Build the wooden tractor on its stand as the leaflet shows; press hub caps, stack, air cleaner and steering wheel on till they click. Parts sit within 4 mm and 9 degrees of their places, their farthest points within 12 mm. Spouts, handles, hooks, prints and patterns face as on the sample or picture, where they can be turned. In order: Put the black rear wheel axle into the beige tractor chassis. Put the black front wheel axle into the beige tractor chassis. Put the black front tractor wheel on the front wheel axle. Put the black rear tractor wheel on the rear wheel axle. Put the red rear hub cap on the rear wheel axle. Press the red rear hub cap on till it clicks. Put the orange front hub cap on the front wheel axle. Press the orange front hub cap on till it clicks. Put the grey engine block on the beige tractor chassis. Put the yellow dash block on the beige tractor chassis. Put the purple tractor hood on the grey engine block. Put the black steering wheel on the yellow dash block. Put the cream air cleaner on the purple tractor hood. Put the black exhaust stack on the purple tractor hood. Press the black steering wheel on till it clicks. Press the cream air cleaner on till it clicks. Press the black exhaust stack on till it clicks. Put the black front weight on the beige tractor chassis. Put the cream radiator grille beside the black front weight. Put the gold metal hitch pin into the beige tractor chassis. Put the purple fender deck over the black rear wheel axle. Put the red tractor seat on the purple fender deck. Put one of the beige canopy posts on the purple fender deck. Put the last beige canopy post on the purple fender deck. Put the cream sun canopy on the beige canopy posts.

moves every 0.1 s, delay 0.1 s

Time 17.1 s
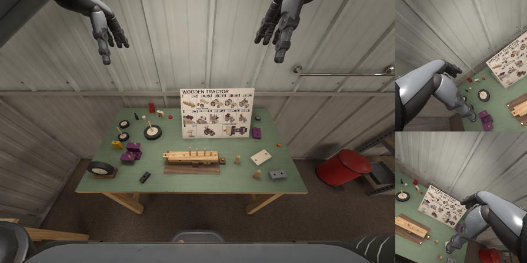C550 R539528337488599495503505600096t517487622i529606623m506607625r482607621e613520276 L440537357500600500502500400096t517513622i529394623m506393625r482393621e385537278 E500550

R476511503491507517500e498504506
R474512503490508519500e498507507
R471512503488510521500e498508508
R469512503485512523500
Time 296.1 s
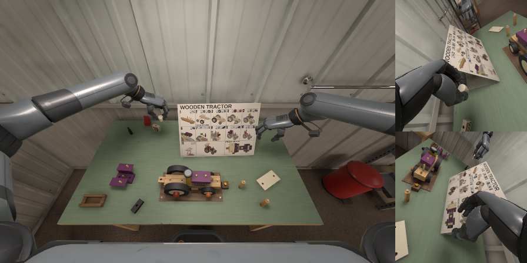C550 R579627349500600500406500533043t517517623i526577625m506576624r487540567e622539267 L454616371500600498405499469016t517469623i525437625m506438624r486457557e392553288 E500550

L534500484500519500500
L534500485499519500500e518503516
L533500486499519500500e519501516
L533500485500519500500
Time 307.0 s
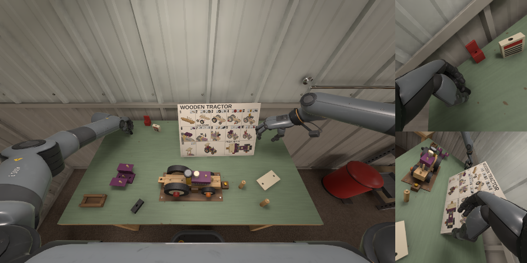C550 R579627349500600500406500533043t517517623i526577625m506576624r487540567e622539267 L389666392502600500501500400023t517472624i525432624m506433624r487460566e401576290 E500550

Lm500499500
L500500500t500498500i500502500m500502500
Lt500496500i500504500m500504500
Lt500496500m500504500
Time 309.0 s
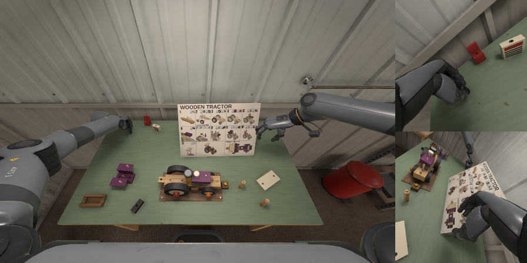C550 R579627349500600500406500533043t517517623i526577625m506576624r487540567e622539267 L389663392502600500501500400009t517466623i525438625m506442624r487460559e399574289 E500550

L500491500
L500494500r500499499
hold
hold
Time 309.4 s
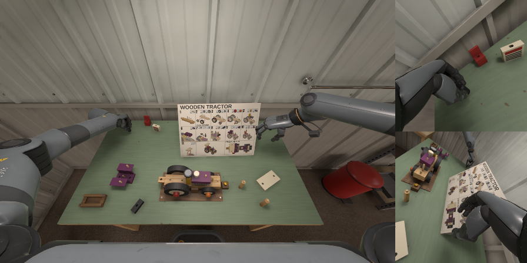C550 R579627349500600500406500533043t517517623i526577625m506576624r487540567e622539267 L389659391502600500501500400009t517466623i525438625m506442623r487458557e396571287 E500550

hold
B496500500
B487500500
B479500500
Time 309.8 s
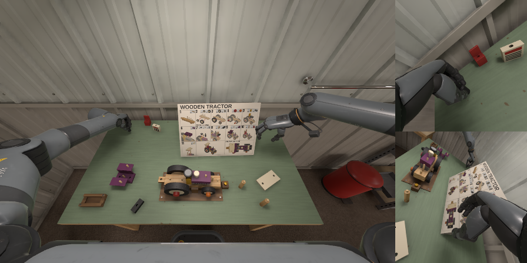C550 R579627348500600500406500533043t517517623i526577625m506576624r487540567e623539267 L389659391502600500501500400009t517466623i525438625m506442623r487458557e396571287 E500550

B479500500
hold
hold
hold
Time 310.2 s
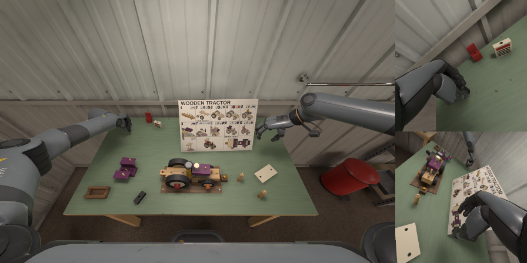C549 R579626350500600501406500534043t517517623i526577625m506576624r487540567e622539270 L389658393502600501501501400009t517466623i525438625m506442623r487458557e396571290 E500550

Li499507498m500502500r500499499
hold
L500496497500500500500
hold
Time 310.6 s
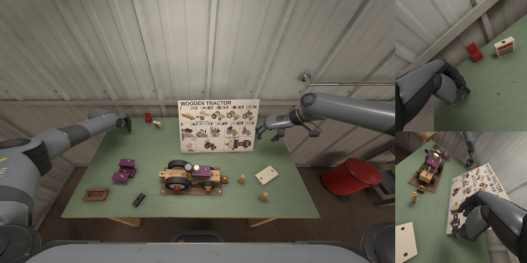C550 R579627349500600500406500533043t517517623i526577625m506576624r487540567e623539267 L389659392502600500501500400010t517466623i525439625m506441625r486457556e397571288 E500550

hold
Li500505498
hold
hold
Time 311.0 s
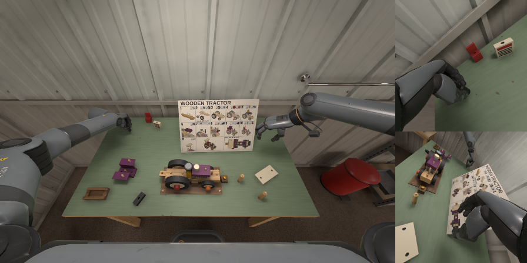C550 R579627349500600500406500533043t517517623i526577625m506576624r487540567e622539267 L389659391502600499501499400010t517466623i525439624m506441625r486457556e397571287 E500550

hold
hold
hold
hold
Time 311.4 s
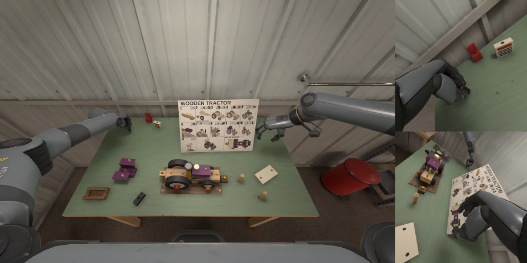C549 R579627349500600500406500533043t517517623i526577625m506576624r487540567e622539268 L389659392502600500501500400010t517466623i525439624m506441625r486457556e397571288 E500550

hold
L501499499
L505495496500503500500
L510491493500506500500
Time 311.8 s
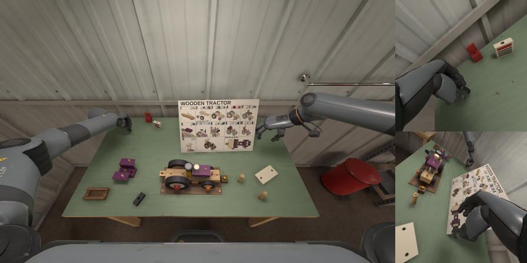C550 R579627349500600500406500533043t517517623i526577625m506576624r487540567e623539267 L390659391502600500501500400010t517466623i525439624m506441625r486457556e397571288 E500550

L518484488500511500500
L525477483500515500500
L530472480500517499500
L533471479500519499500t501491497m500504498
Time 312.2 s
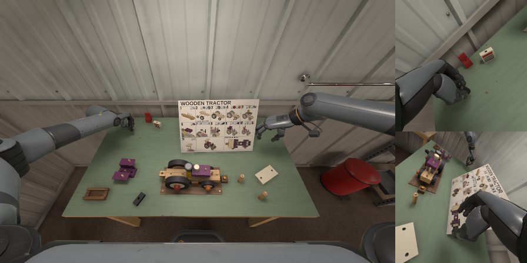C550 R579627349500600500406500533043t517517623i526577625m506576624r487540567e623539267 L400650385501600500480500402010t517466623i525439624m506441625r486457556e388563281 E500550

L533471478500519500500t501489497i499506498m500505498
L533471478499519500500i499507498
L533471479499519499500
L534470479499520499500t502489497m500503498
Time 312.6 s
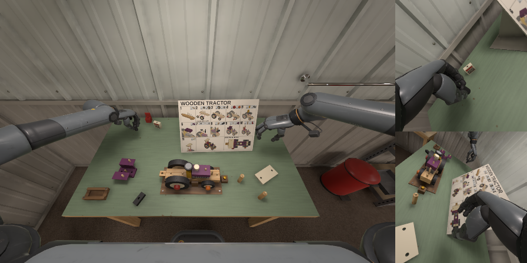C550 R579627349500600500406500533043t517517623i526577625m506576624r487540567e622539268 L414637376501600499454500411009t517466623i525438624m506443624r486457556e383556275 E500550

L533471478499520500500e495482494
L533471478500519500500
L533471479500519499500
L533472479499519499500
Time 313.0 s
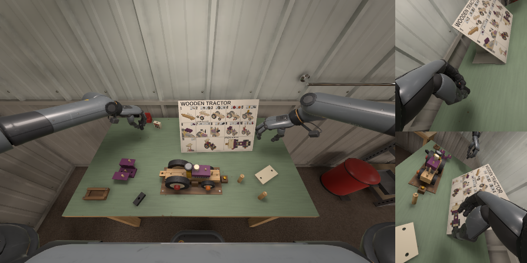C550 R579627349500600500406500533043t517517623i526577625m506576624r487540567e622539268 L428625367501600499431500428009t517466623i525438625m506442624r486457556e381549272 E500550

L533471479499520500500
L533471479499520500500
L533471479499519499500
L533471478499519499500
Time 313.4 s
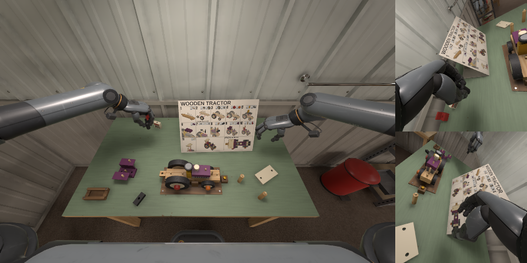C550 R579627349500600500406500533043t517517623i526577625m506576624r487540567e622539268 L442613358500600498413499450009t517466623i525438625m506442624r486457556e381546272 E500550

L533471479499519500500
L533471479499519500500e505491508
L533471479500519500500
L532471479500519500500
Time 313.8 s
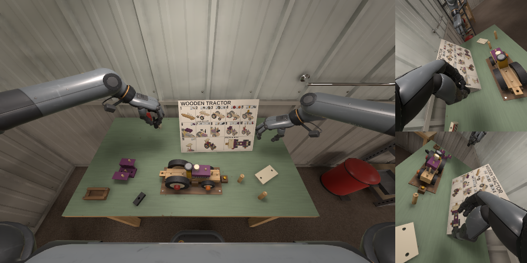C550 R579627349500600500406500533043t517517623i526577625m506576624r487540567e623539267 L456601350499600498403499476009t517466623i525438625m506442624r486457556e382542275 E500550

L532473478499519500500
L532476479499519500500
L532484479499519500500
L532494480499518499500
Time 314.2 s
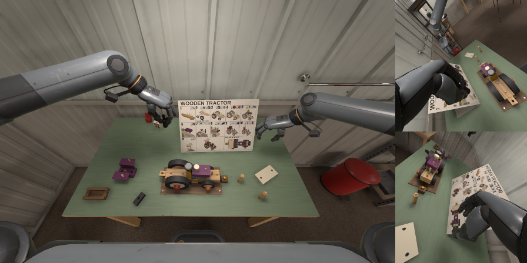C550 R579627349500600500406500533043t517517623i526577625m506576624r487540567e623539268 L468591342498600498400498501009t517466623i525438625m506442624r486457556e385542280 E500550

L532505480500518499500
L531516480500518500500
L530528480500518500500e517513520
L530535480500518500500
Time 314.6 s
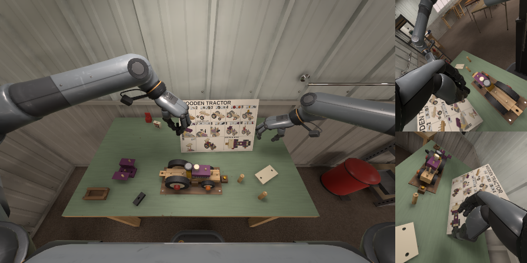C550 R579626349500600500406500533043t517517623i526577625m506576624r487540567e623538267 L484597332498600498405499531009t517466623i525438625m506442624r486457556e393546290 E500550

L530539480500517500500
L530540480500517500500
L530541480500517500500
L530540481500517500500
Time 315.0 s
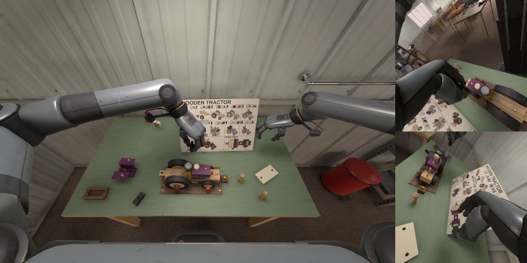C550 R579626349500600500406500533043t517517623i526577625m506576624r487540567e623538267 L497614324497600498416498555009t517466623i525438625m506442624r486457556e403556298 E500550

L527536482500516499500e528519513
L523532484500514499500
L516522489501509500500
L509513493501505500500
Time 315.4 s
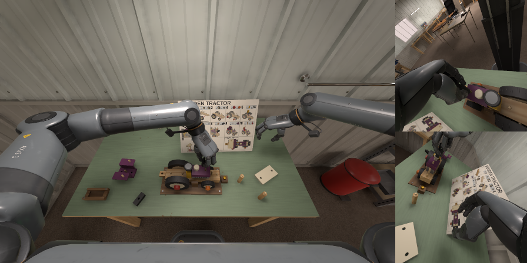C550 R579627349500600500406500534043t517517623i526577625m506576624r487540567e622539268 L507629318497600499429499570009t517466623i525438625m506442624r486457556e414565303 E500550

L504505497
L500502499500501500500
hold
hold
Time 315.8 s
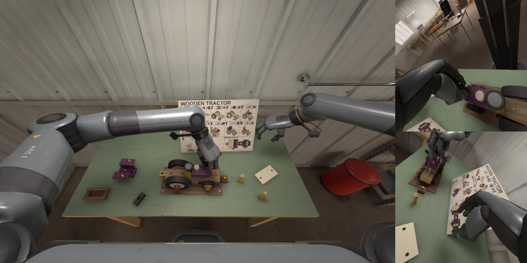C550 R579627349500600500406500533043t517517623i526577625m506576624r487540567e623539268 L508630317497600499431498572009t517466623i525438625m506442624r486457556e415566303 E500550

hold
L500501501499500499500t500490497i499509497m500503499
L500502501
L500505501498500499500
L500507501497500498500
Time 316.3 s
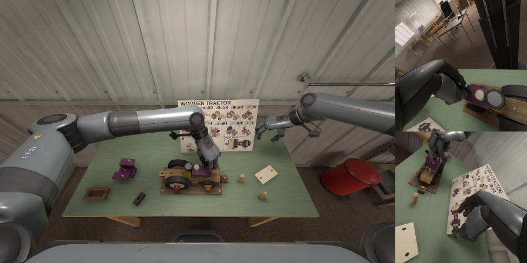C550 R579627349500600500406500533043t517517623i526577625m506576624r487540567e622539268 L508631317498600497431501572009t516466623i525439624m506442624r486457556e416567303 E500550

L500508501497500498500
L500507501
L500507500
L500507500
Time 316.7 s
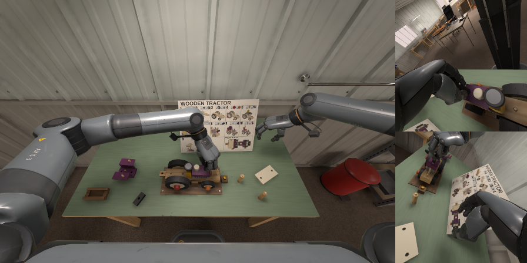C550 R579627349500600500406500533043t517517623i526577625m506576624r487540567e622539267 L508634318500600495431504572009t516466623i525439624m506442624r486457556e416569302 E500550

L500505500
L500503500
L500502500
hold
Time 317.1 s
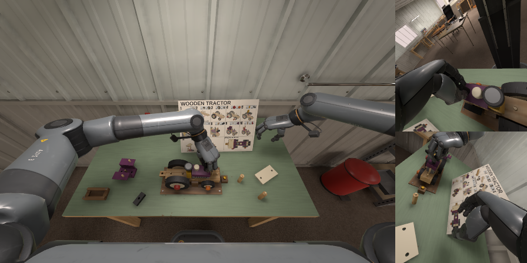C550 R579627349500600500406500533043t517517623i526577625m506576624r487540567e623539268 L508636318500600495431504572009t516466623i525439624m506442624r486457556e417570302 E500550

Lt503490497
hold
hold
Rt504501501i500504500m500501501
